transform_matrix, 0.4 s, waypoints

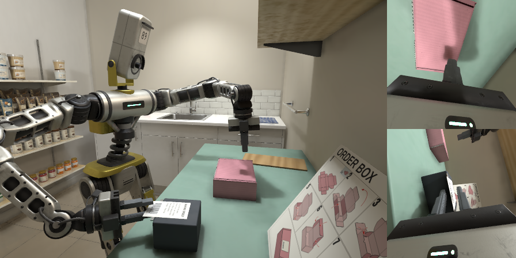R 459 -266 77, 60 80 0, 0 0 100, 26. L 570 134 163, 8 4 -100, 91 40 9, 0. Base. Camera 866 -643 405, -55 81 -20, 82 57 0
right matrix: -0.800 0.000 0.600 0.459 0.600 -0.002 0.800 -0.266 0.001 1.000 0.002 0.077; gripper: 0.026
left matrix: -0.399 0.913 0.083 0.570 0.917 0.397 0.038 0.134 0.002 0.091 -0.996 0.163; gripper: 0.000
base: 0.000 0.000 0.000

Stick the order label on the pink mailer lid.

right matrix: -0.800 0.000 0.600 0.459 0.600 -0.002 0.800 -0.266 0.001 1.000 0.001 0.077; gripper: 0.000
